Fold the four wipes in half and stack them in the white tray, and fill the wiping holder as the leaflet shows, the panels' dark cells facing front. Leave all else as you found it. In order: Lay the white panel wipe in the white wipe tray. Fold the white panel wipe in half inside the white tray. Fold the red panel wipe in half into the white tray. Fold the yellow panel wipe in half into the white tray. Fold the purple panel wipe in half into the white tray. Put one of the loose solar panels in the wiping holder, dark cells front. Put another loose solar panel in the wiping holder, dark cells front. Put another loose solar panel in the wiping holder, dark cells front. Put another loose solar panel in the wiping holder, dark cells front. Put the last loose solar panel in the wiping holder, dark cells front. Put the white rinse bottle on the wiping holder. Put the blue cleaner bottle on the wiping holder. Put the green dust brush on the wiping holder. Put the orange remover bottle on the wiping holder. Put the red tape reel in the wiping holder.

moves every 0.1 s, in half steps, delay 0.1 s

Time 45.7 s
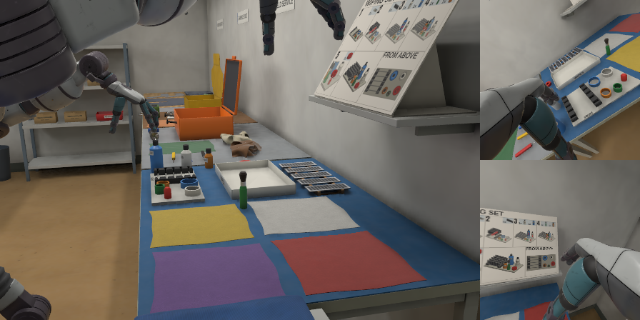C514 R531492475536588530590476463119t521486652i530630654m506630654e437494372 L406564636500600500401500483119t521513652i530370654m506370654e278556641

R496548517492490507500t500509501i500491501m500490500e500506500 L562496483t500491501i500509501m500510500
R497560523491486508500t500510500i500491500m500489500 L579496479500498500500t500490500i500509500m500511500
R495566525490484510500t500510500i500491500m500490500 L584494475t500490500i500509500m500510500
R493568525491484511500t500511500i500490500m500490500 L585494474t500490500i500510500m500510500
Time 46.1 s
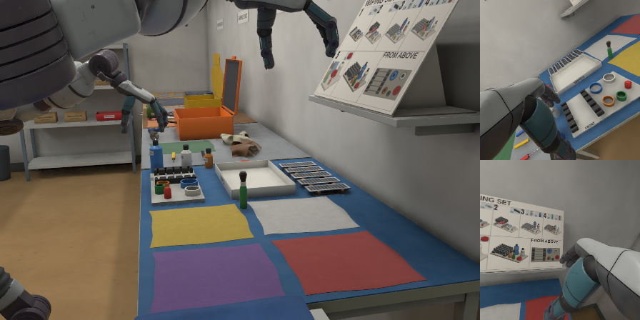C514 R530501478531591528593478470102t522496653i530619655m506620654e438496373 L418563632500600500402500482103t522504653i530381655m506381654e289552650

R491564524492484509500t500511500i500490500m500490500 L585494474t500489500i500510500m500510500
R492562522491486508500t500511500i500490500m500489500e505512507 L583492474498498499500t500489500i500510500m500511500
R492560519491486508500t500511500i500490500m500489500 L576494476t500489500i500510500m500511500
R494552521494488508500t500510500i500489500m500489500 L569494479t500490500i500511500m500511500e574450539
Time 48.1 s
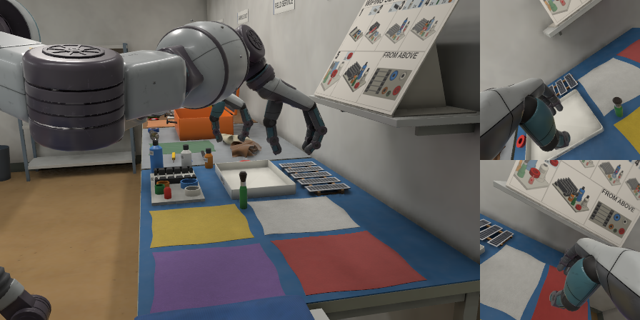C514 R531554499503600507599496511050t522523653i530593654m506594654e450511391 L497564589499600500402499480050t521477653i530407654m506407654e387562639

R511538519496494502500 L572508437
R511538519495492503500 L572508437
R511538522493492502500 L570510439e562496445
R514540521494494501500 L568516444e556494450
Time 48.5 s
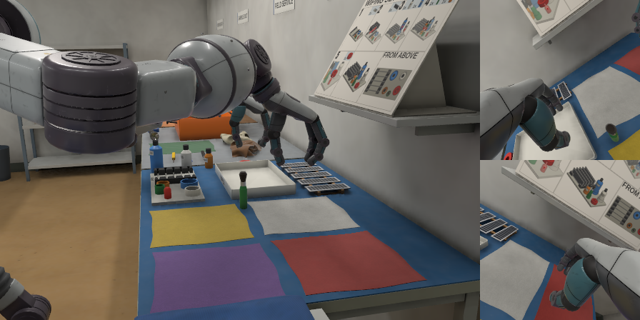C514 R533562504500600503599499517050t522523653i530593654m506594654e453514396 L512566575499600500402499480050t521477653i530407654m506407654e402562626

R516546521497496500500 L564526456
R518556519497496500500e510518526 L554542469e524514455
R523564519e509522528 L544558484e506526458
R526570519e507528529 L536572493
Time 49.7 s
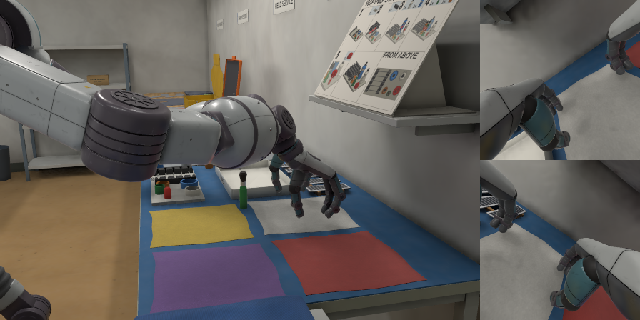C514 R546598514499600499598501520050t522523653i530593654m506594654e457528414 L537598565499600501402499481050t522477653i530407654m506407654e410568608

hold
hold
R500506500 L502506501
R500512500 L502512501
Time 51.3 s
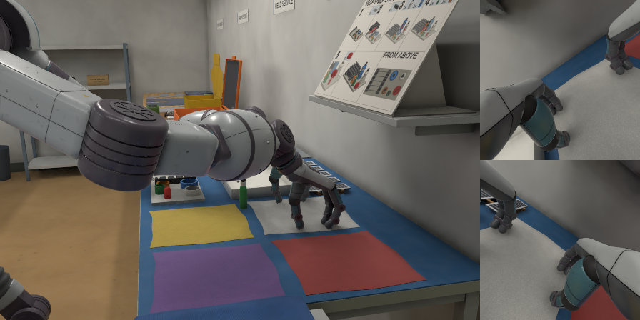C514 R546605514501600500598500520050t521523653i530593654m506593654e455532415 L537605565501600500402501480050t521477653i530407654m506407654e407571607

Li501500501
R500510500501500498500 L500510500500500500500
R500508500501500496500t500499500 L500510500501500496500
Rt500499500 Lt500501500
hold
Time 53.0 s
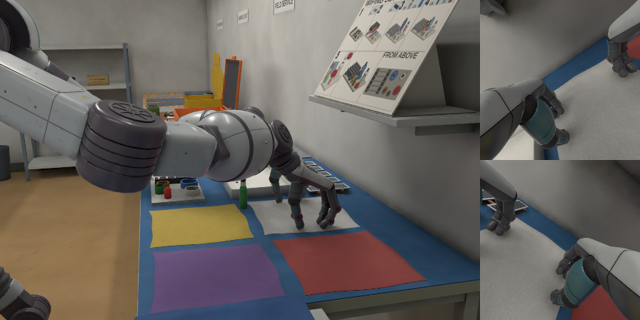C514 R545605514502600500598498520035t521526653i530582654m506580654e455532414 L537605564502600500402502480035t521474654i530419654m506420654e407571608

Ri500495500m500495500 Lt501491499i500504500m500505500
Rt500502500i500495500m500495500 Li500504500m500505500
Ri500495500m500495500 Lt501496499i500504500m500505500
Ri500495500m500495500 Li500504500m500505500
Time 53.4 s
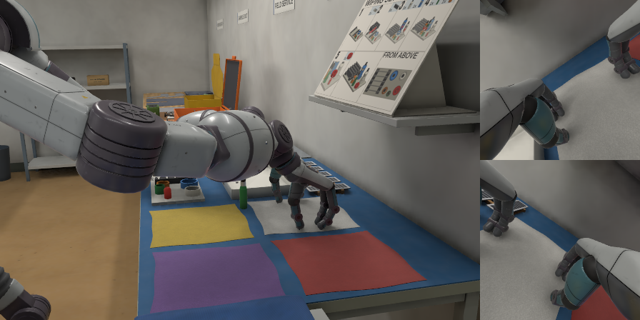C514 R546605514502600500598498520029t521525653i529575655m506574655e455532414 L537605564502600500402502480028t521474654i530424654m506426654e407571608

Ri500495500m500495500 Li500505500m500505500
Ri500495500m500495500 Li500505500m500505500
Ri500495500m500495500 Li500505500m500505500
Ri500495500m500494500 Li500505500m500505500
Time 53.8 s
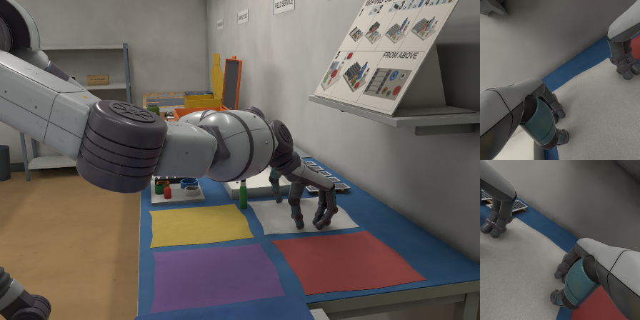C514 R546605514502600500598498520024t521525653i529570655m506569655e455532414 L537605565502600500402502480024t521474654i530429655m506432655e407571608

Ri500494500m500494500 Li500505500m500505500
Ri500494500m500499499 Li500505500m500505500
Rt500505500m500498499 Li500506500m500504500
Rt501518497i500491496m500493497 Lt500494500m500501500
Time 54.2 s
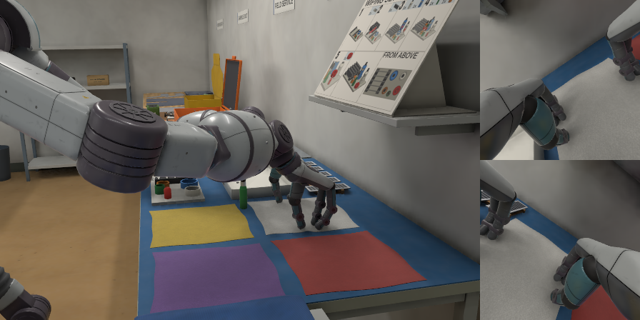C514 R546605514503600500598497520018t521526653i530563655m506566655e455532414 L537605565502600500402502480018t521474654i530435655m506438655e407571608

Rt503531492i499484492m501488495 Lt501480496i500509496m500505497
Rt504540487i499479490m501486494 Lt503466492i499517493m501510495
Lt505457486i499520490m501512494
Rt504526490i500483492m500494498 Lt504470489
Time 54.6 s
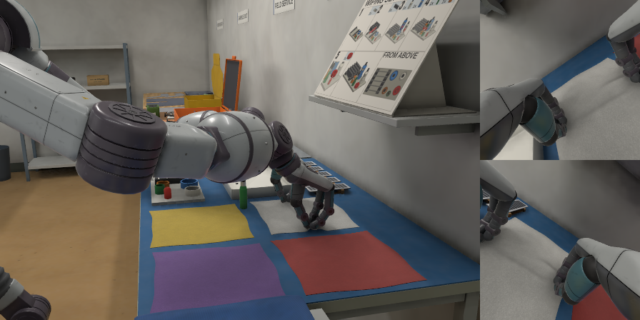C514 R546606514502600500598498520000t520544650i529555652m506553650e455533414 L537606564502600500402502480000t521457651i530445652m507446651e406572608

Rt505528489i499482491 Lt504472489i499518491
R501504498 Lt504472489
Rt505529489 Lt505471488i499519490
hold
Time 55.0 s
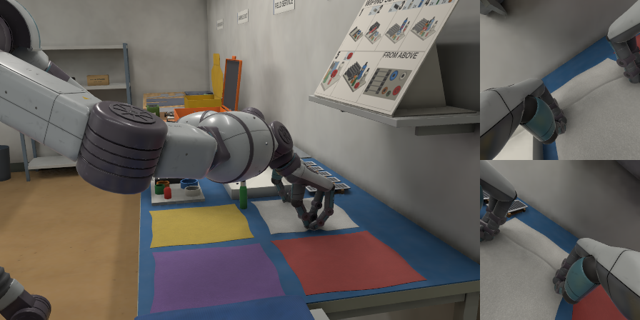C514 R546605514502600500598498520000t520545651i530555652m506553651e455533414 L537606564502600500402502480000t521456651i529445652m506447651e406572608

Rt505529488
R502502501 L502502501t505471488
Rt505529488
hold
Lt505471488
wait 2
R501498498 L501498498
R501494498 L501494498
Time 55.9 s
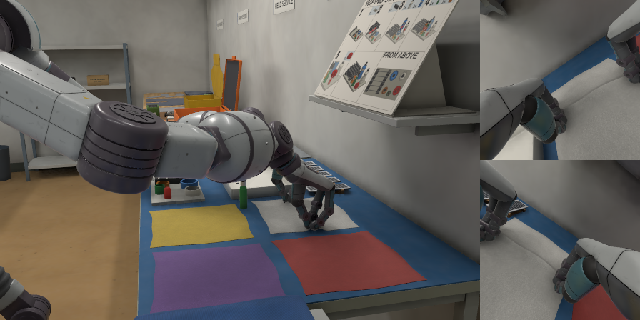C514 R546605514502600500598498520000t520545651i530555652m505553651e455532414 L537606565502600500402502480000t521455651i530444653m506447651e406572608

R501488498 L501486498
R500482500 L500480500i498519490
R502478501 L502478501
R502478501 L503478500t504473488i499516491m500500497
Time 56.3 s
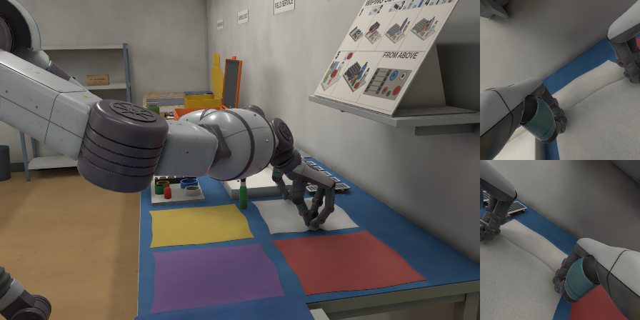C514 R546602514502600500598498520000t520545651i530555652m505553651e455531413 L537602564503600500402503480000t521455651i530444653m506447651e407571608

R502482501i499486491m501500498 L503482500t503479492i499509494m500498499
R503486500 L501486498t502487495i500505496m500496500
R500492500t505527488i499486491 L500492500t502495498i501501499m500496502
R500496500t504519492i501489494m500500499 Lt501504501i501497501m499495503
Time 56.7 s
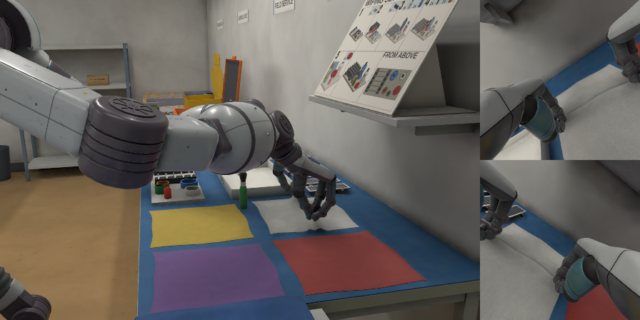C514 R547599514502600500598498520000t520548651i529559653m506556651e456530413 L538599564502600500402503480000t520453650i530440653m506442651e408570608

Rt503511495i501493496m500502500 Lt500508502i501495502m499495503
Rt501503498i499498499m500503501 Lt500508502i501493502m500495502
Rt500497500i499502501m499504502 L500502500t500501501i500492501m500491501
Rt500491502i500509503m499510504 L501502498t500501501i500489501m500489501
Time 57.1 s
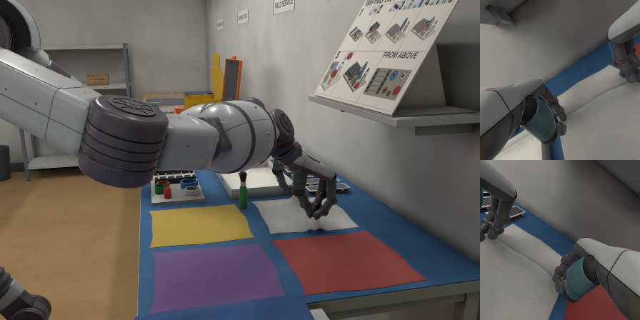C514 R547598514502600500598498520000t520547650i531560653m506559652e456530413 L538598564502600500402502480005t520460652i531434655m506436654e408570608

R502502501t500475504i502527505m500524505 L504502498t500503500i500488500m500488500
Rt500462503i500543503m500543502 Lt500507501i500488500m500489500
Rt500466500i499539499m501534499 Lt500509501i499489500m500489500
Rt500480499i498524497m501519498 L500502500t501510500i499490500m500489500
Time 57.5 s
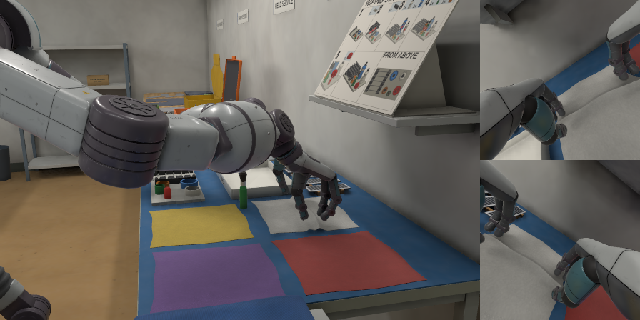C514 R547599514502600500598498520058t520517654i532595658m505594656e456530413 L538599564502600500402502480024t520464653i531420655m505421654e409569608

Rt500493499m501511499 Lt501511500i500490500m500489500
Lt501510500i500490500m500490500
Rt501500500 Lt500511500i500490500m500490500
Lt500511500i500490500m500489500
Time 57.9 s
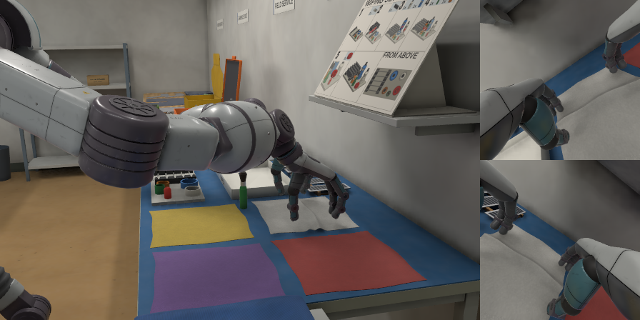C514 R547599514502600500598498520086t520505653i531611655m506610655e456530413 L538599564502600500402502480050t521477653i530406655m505407655e409570608

Ri499499500 Lt500511500i500490500m500489500
Lt500511500i500489500m500489500
Lt500509500i500491500m500491500
Rt500501500
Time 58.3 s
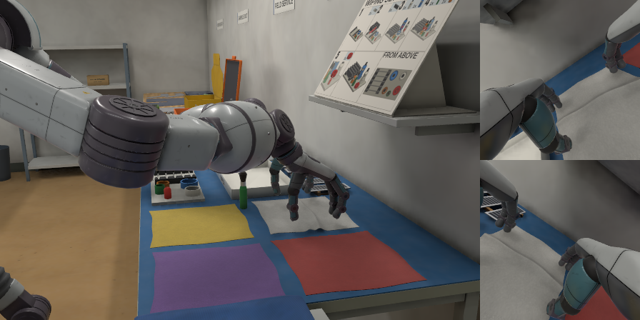C514 R547599514502600500598498520086t521504653i530611655m506611655e456530413 L538599564502600500402502480075t521489653i530395655m505394655e409570608

hold
hold
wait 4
R499506502 L500504500
R499512502 L500510500
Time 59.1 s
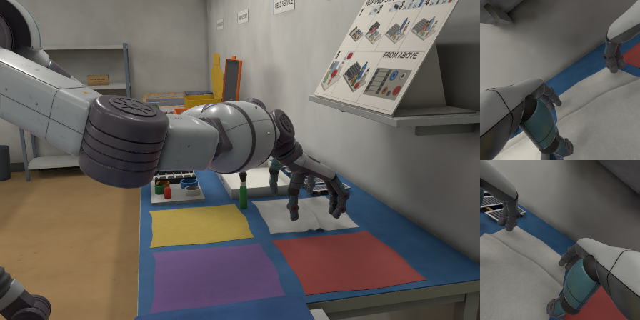C514 R547599514502600500598498520085t521505653i530610655m506611655e456530413 L538599564502600500402502480085t521495653i530390655m505389655e409570608

R499518502 L498518499
R502522501 L501522498
R500522500 L501522498499500502500
R500518500e500502503 L500518500
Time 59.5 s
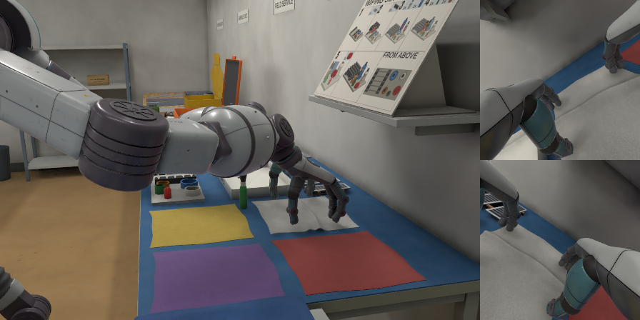C514 R547603515502600500598498520085t521505653i530610655m506611655e455532414 L538603564502600500402502480085t521495653i530390655m505389655e408571607

R500512500 L500512500
R500508500 L500508500
L500506500
R500504500
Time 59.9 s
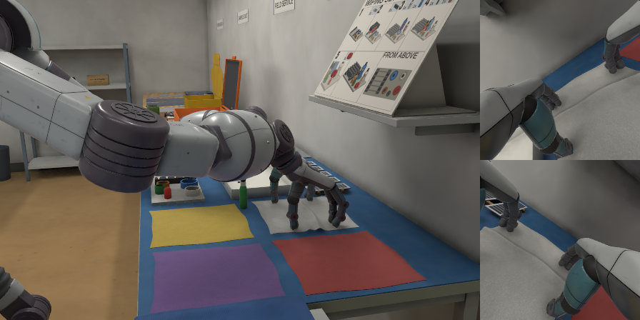C514 R547605515502600500598498520085t521505653i530610655m506611655e455532415 L538605564501600500402501480085t521495653i530390655m505389655e408571606

R500506500 L500502500
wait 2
R500504500500500500500t500505501i500498500m500497500 Lt500496500i500501500m500503500
Rt500508501i500494500m500493500 Lt500493500i500505500m500507500
Rt500511500i500491500m500490500 Lt500489500i500508500m500510500
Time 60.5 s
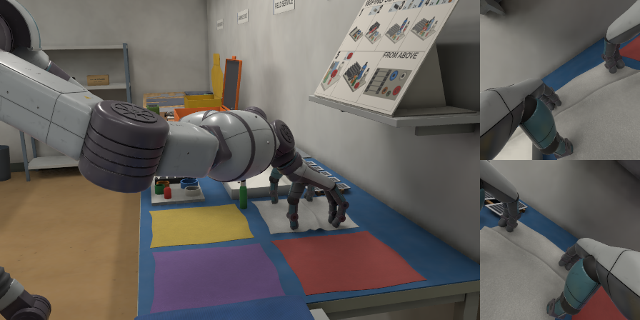C514 R547605515502600500598498520083t521506653i530609655m506610655e455532415 L538605564501600500402501480083t521494653i530390655m505390655e408571606

Rt500511500i500490500m500488500 Lt500488500i500510500m500511500
Rt500497500i500490500m500488500 Lt500489500i500510500m500511500
Rt500501500i500499500m500499500 Lt500490500i500505500m500505500
Rt501507499i500498499m500500499 Lt500497500i500504500m500504500
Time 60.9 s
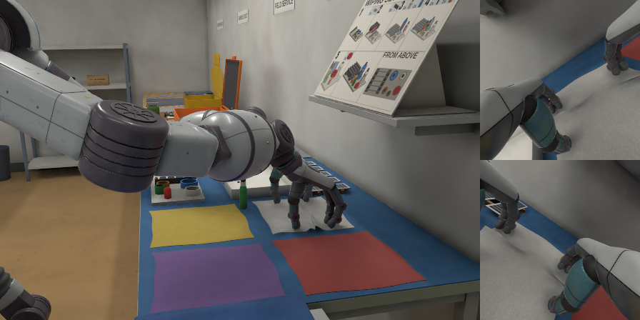C514 R546605515502600500598498520066t521511653i530598655m506598655e455532415 L538605564501600500402501480063t521485653i530401655m505402655e408571606

Rt501511499i500497499m500500499 Lt501500500m500501500
Lt501496499i500505499m500503499
Rt500510500i500496500m500497500 Lt501491499i500507499m500504499
Rt500509500i500496500m500496500 Lm500504499
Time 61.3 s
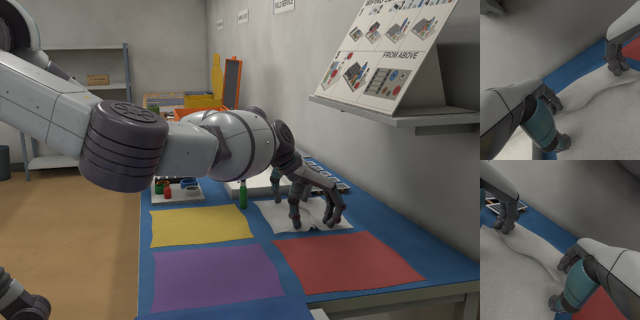C514 R546605515501600500598499520059t521516653i530594654m506597654e455532415 L538605564501600500402501480056t521483653i530407655m505407654e408571606

Rt500509500i500496500 Lt501492500i500505500m500504500
Rt501509500i500497500m500497500 Lt500494500i500504500m500504500
Rt500501500i500501500m500501500 Lt500496500
Rt500505499i500499500m500499500 Lt500498500m500503500
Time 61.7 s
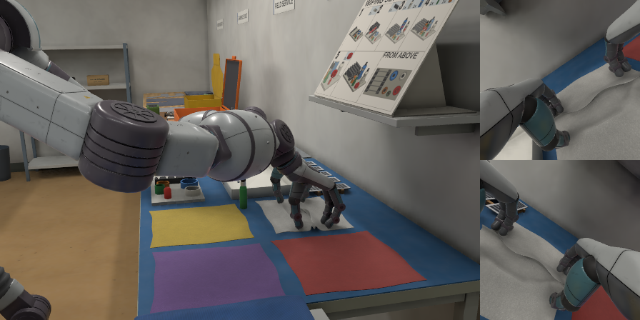C514 R546605515501600500598499520050t521520653i530590654m506592654e455532415 L538605564501600500402501480043t522475653i530413654m505412654e408571606

Rt500503500i500503501m500501501
R500502500500500500500 Lt500498500i500501500m500502500
Rt500504500
Rt500504500 Lt500497500m500501500
Li500501500m500501500
Lm500501500
R503502500t500503500
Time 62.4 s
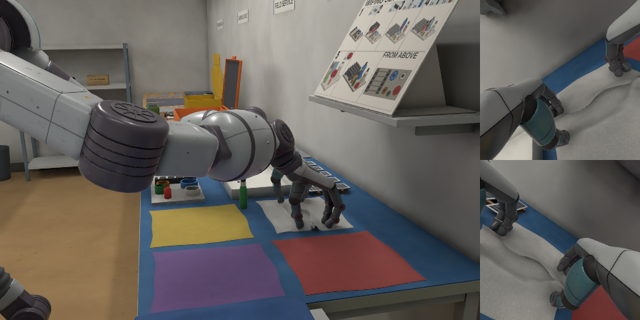C514 R546605515501600500598499520050t521522653i530593655m506593655e455532415 L538605564501600500402501480040t522475653i530415654m506416654e408571606

R504504501
L500504500501500498500t500498500
R502504501501500498500
Lm500501501
hold
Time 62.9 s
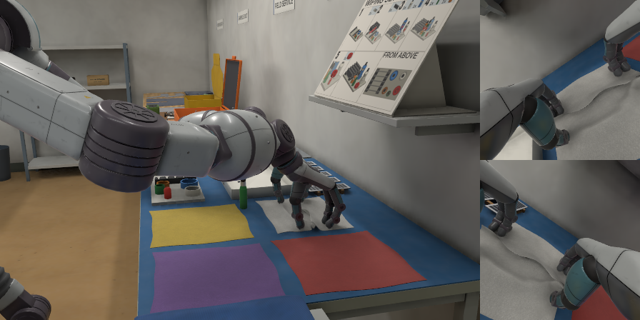C514 R547605515501600501598498520050t521522654i530593655m506593655e455532415 L538605564502600500402502480039t522475653i530416654m506416654e407571606

Rt501503499
Rt501504499
hold
Ri500496500m500497500 Lt500496499i500502500m500501499
Rt500506500i500493499m500493499 Lt500493499i500504500m500503499
Rt500509501i500490500m500490500 Lt500491498i500505499
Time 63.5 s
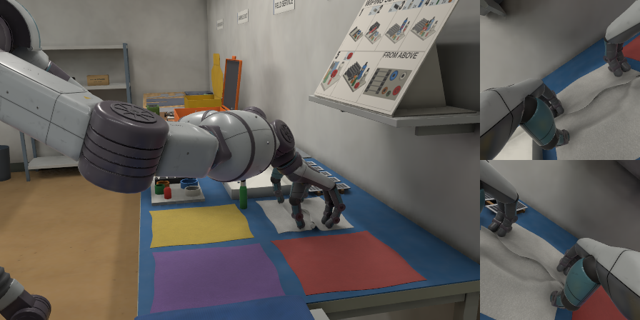C514 R547605515502600501598498520047t521523653i530590655m506592655e455532415 L538605564502600500402502480037t522474653i530417654m506417654e407571606

Rt500503501i500490500m500489500 Lt500491499m500503500
Rt501502500i501500500m500497500 L502504501i500503499
R503506500t501509498i500497499m500498499 Lt500496500m500502500
Rt501513498i500495499m500498499 Lt500496499i500503500m500502499
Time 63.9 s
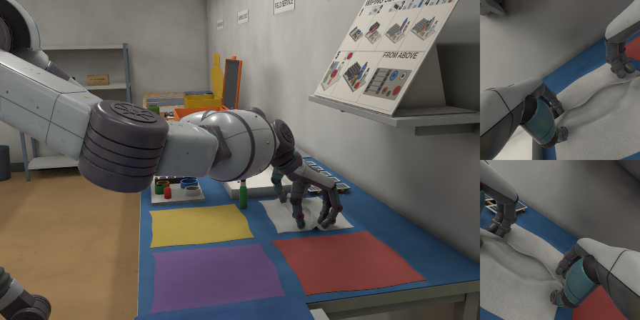C514 R547605515501600501598498520037t521525654i530583654m506582654e455532415 L538605564502600500402502480026t522467652i530422653m506421654e407572606

Rt501514498 Lt500495499m500502499
Rt500500501i500501500m500499500 Li500502500m500502500
Rt500496501i500500501m500497501 Lt500497500i500502500
Rt500502499m500500501 Lt500498500m500502500
